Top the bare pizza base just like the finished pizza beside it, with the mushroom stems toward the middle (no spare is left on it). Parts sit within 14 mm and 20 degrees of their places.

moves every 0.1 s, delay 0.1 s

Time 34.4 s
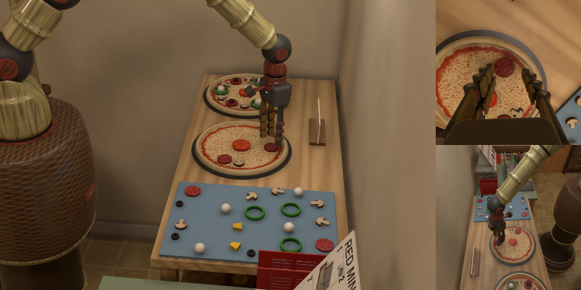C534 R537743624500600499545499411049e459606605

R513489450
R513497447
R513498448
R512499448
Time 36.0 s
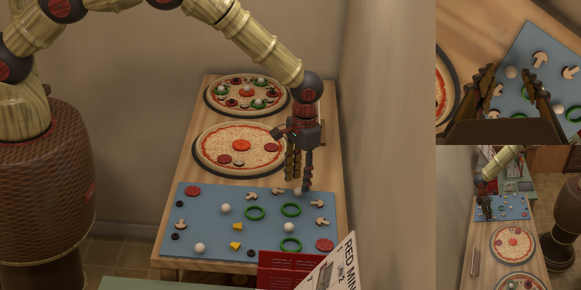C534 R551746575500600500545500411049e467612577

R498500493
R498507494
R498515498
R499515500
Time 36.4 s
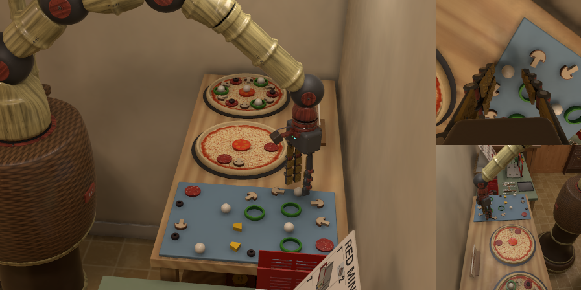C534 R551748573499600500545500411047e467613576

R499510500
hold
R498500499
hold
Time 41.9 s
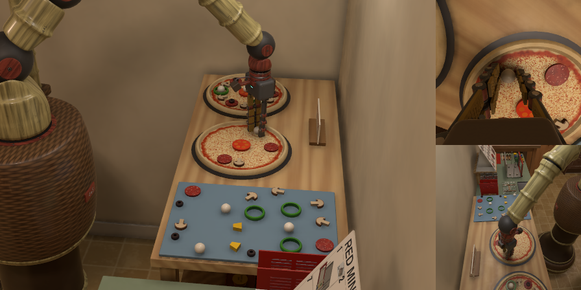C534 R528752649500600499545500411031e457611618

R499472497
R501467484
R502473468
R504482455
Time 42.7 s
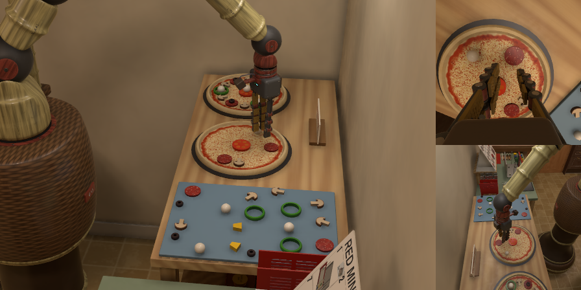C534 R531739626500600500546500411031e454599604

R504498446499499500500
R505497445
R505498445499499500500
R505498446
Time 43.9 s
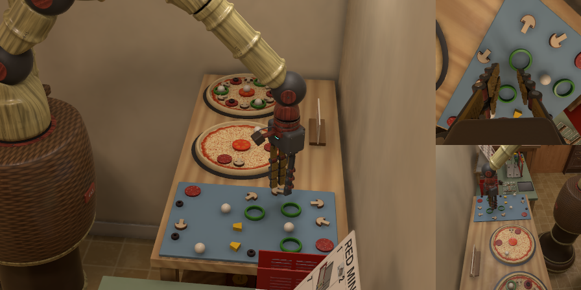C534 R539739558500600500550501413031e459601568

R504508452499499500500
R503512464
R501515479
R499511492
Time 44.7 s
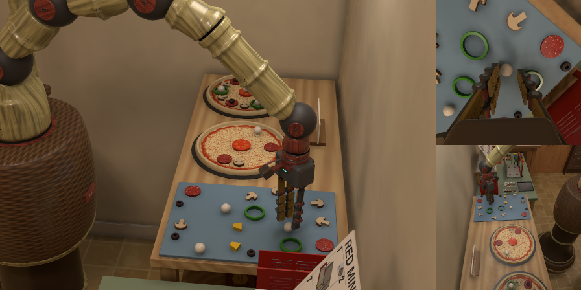C534 R541746537499600500551500414031e462609557

hold
R498503502500497499504
R498508503500496499500
R498512503500497500500
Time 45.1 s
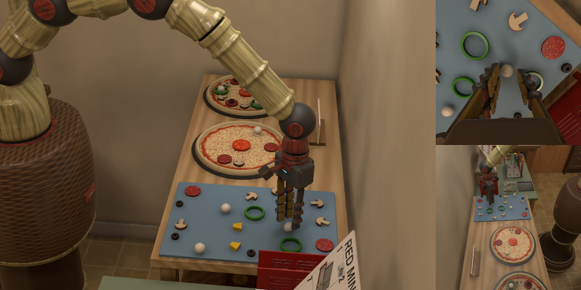C534 R541747537500600500553500415031e462610557

R499511501
R499508500
R499504499
R498501499
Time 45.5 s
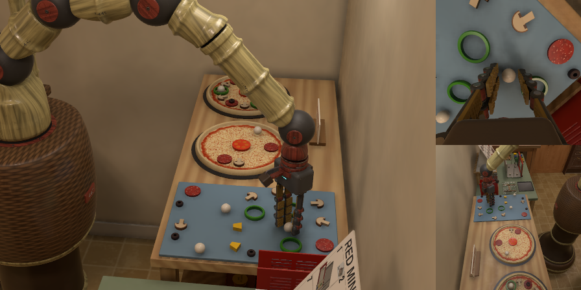C534 R541752538500600500555500416035e463613557

hold
hold
hold
R499499500500500500489
hold
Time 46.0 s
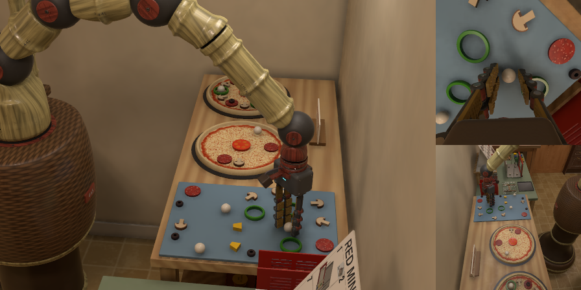C534 R541752538500600500555500416035e464613557

hold
hold
hold
hold
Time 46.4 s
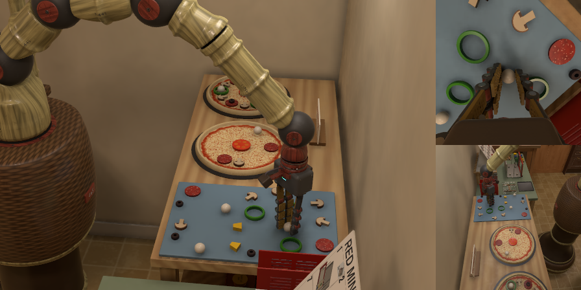C534 R541753538500600499555500416025e464613557

R499493499
R499483499
R497474506
R494468518500501500500
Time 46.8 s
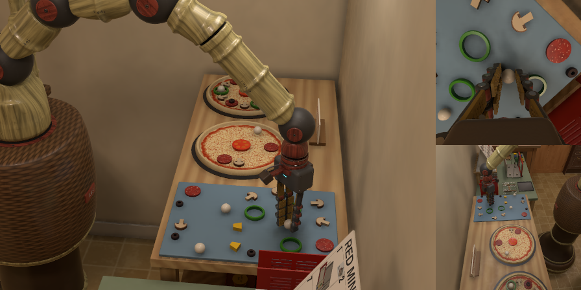C534 R541749538500600499555500416025e463612557

R491471531
R489481542500502500500
R487492549
R487497551501502500500
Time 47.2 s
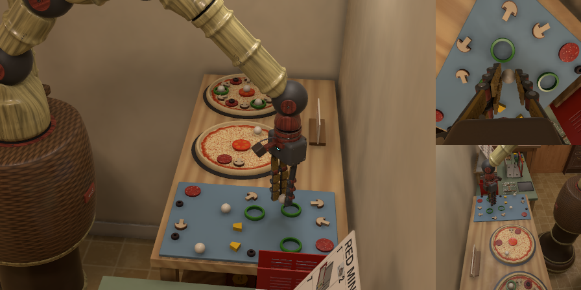C534 R537739552500600499553499415025e458602564

R487498550501502500500
R486498549501502500500
R486498550501502500500
R486498550501502500500
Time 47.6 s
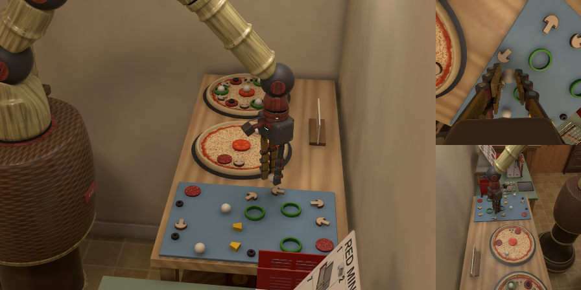C534 R532739574500600499550499414025e456597576

R486498550501502501500
R486499550501502501500
R487501549501502500500
R487506547501502500500
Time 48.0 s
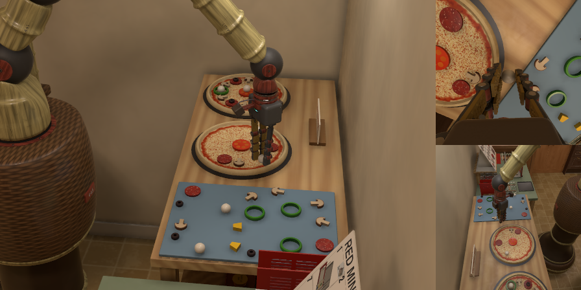C534 R528739593500600499548500412025e453595587

R489510539
R493515525501501500500
R496513512501501500500
R498506503
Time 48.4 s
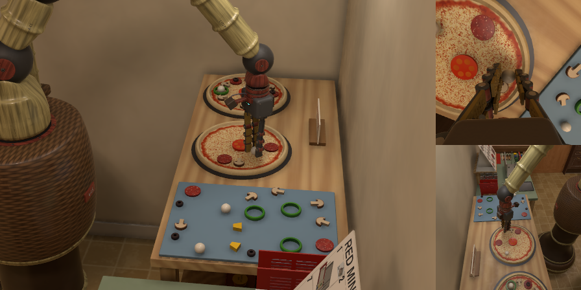C534 R523744609500600499546499411025e453597596

hold
hold
hold
hold
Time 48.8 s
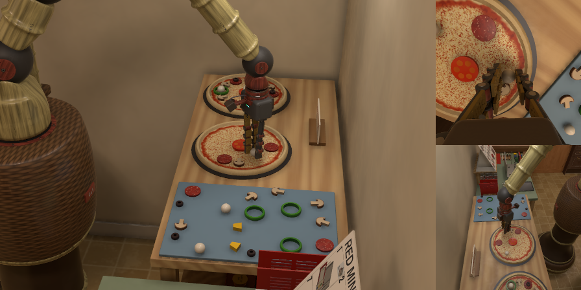C534 R523746610500600500546500411025e453598597

hold
R498507499
R498514499
R497515499
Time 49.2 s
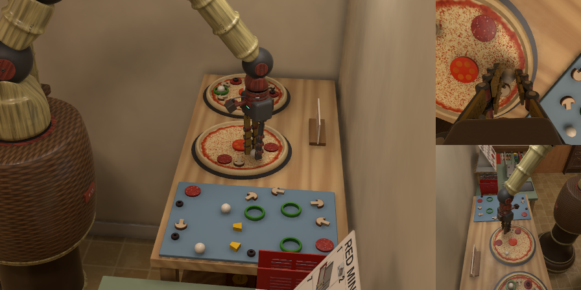C534 R523748610500600500546500411025e454599597

R499508500
R499502500
hold
hold
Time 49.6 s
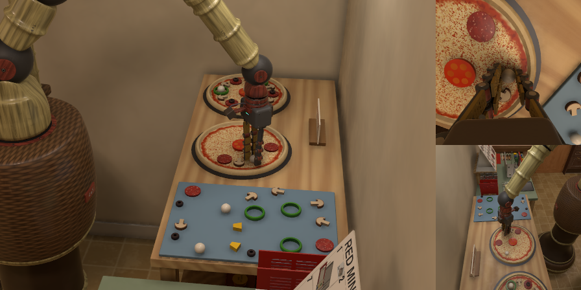C534 R523752611500600500546500411025e456602597

hold
R499498499500500500510
hold
hold
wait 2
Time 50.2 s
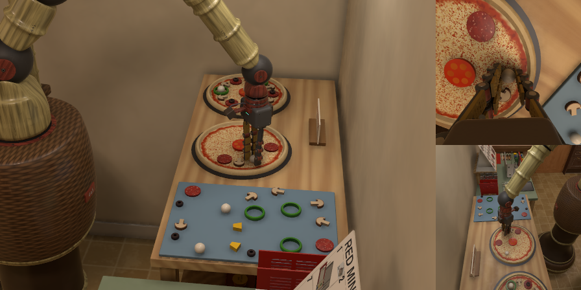C534 R523752610500600500546500411025e456602597

hold
R499496499
R499485499
R498473497
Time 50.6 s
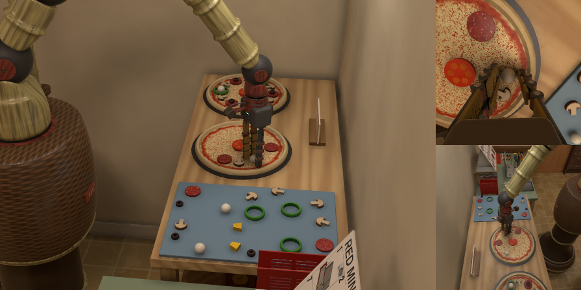C534 R523751610499600500546500411035e456602597

R493468484
R486473468
R481483456
R480492450
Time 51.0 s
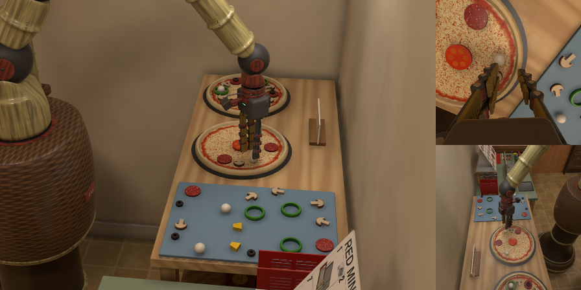C534 R520741604500600500546500411035e450593593

R479497448
R480498448
R478499448
R478499448
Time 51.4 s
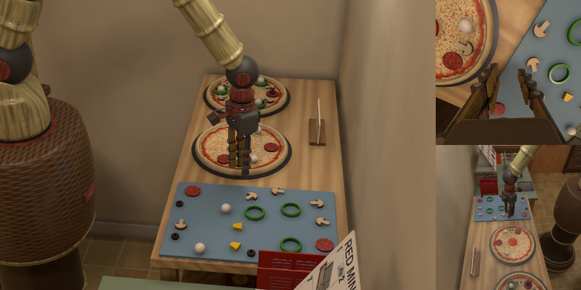C534 R511739580500600501546501411035e445588581

R479503449
R481508453
R486513465
R491516479
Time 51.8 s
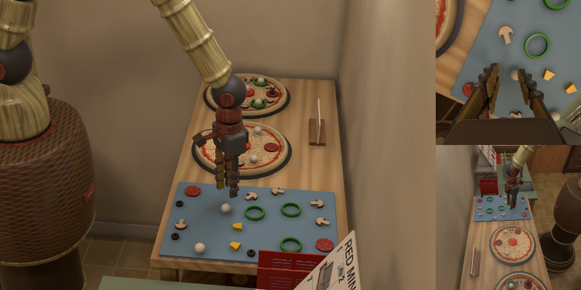C534 R503742560500600501546501411035e442587570

R496511491
R498503497
hold
Re507499501
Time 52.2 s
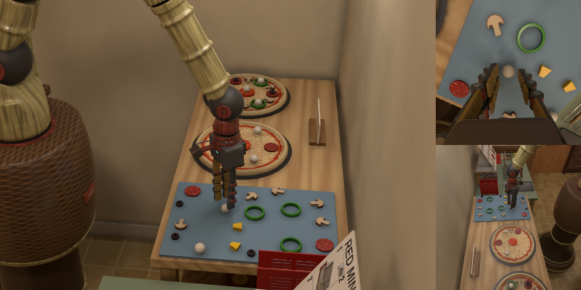C534 R502746556500600501546501411035e444589566

hold
hold
R499508500
R499516500
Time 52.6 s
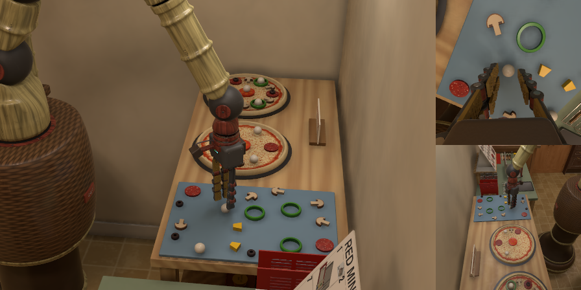C534 R502746556500600500546500411035e444589566

R498517500
R500510499
hold
hold
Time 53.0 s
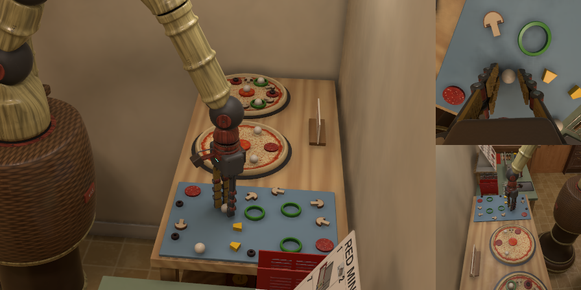C534 R502753556499600500546501411035e448593566

hold
R498499499
hold
R498499499
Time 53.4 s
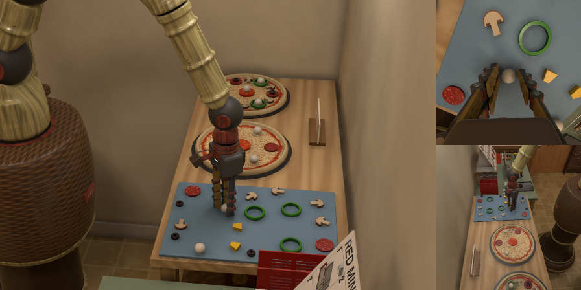C534 R502753556500600500546500411035e448593566

R498499499
hold
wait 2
R499498500499500500490
hold
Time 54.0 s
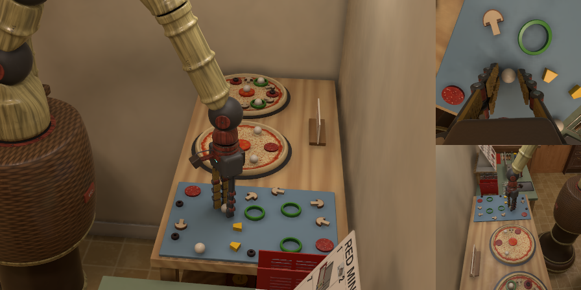C534 R502753556500600500546500411035e448593566

hold
hold
hold
hold
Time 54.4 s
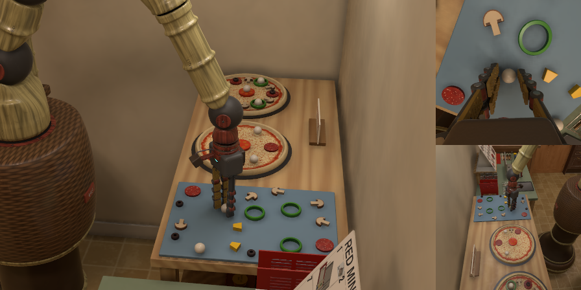C534 R502753556499600499546500411031e448593566

hold
hold
R498494499
R498484499
R500474506
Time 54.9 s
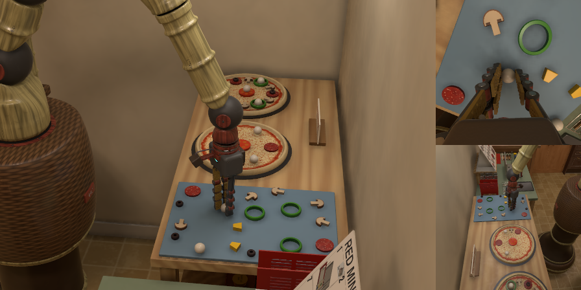C534 R502753556499600499546500411025e447593566

R503468518
R505472532
R506482543
R507492549501500500500
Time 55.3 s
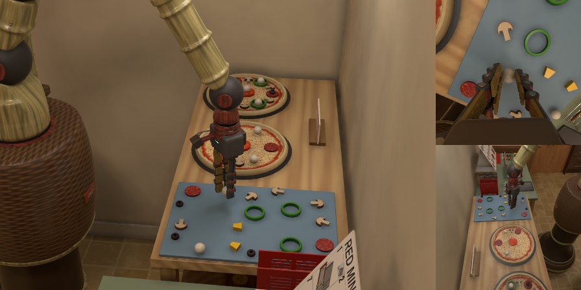C534 R503741564500600499546499411025e442586571

R508496551
R508498551
R507498551
R507498551
